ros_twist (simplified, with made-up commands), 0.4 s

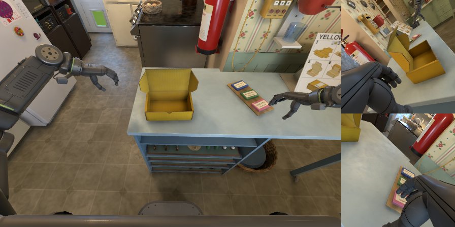R 494 -440 908, -4 13 -99, 96 27 0, 62, tips 13 2 104, 18 77 105, 4 77 105, -11 77 102, -23 78 90. L 586 264 953, 3 -26 -97, -40 88 -25, 45, tips 13 -10 104, 18 -68 105, 4 -68 105, -10 -69 102, -23 -70 91. Base. Head 0 52. Camera 144 6 1343, 60 0 -80, 0 -100 0

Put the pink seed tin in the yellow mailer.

right_twist: {linear: {x: 0.006, y: -0.011, z: -0.009}, angular: {x: 0.00, y: 0.00, z: 0.00}}
right_gripper: {position: 0.063}
right_thumb: {thumb_x: 0.000, thumb_y: 0.000, thumb_z: 0.000}
right_index: {index_x: 0.000, index_y: 0.000, index_z: 0.000}
right_middle: {middle_x: 0.000, middle_y: 0.000, middle_z: 0.000}
right_ring: {ring_x: 0.000, ring_y: 0.000, ring_z: 0.000}
right_little: {little_x: 0.000, little_y: 0.000, little_z: 0.000}
left_twist: {linear: {x: 0.005, y: -0.011, z: 0.000}, angular: {x: 0.01, y: 0.01, z: 0.00}}
left_gripper: {position: 0.046}
left_thumb: {thumb_x: 0.000, thumb_y: 0.000, thumb_z: 0.000}
left_index: {index_x: 0.000, index_y: 0.000, index_z: 0.000}
left_middle: {middle_x: 0.000, middle_y: 0.000, middle_z: 0.000}
left_ring: {ring_x: 0.000, ring_y: 0.000, ring_z: 0.000}
left_little: {little_x: 0.000, little_y: 0.000, little_z: 0.000}
cmd_vel: {linear: {x: 0.099, y: -0.163}, angular: {z: 0.248}}
head: {pan: 0.00, tilt: 0.00}
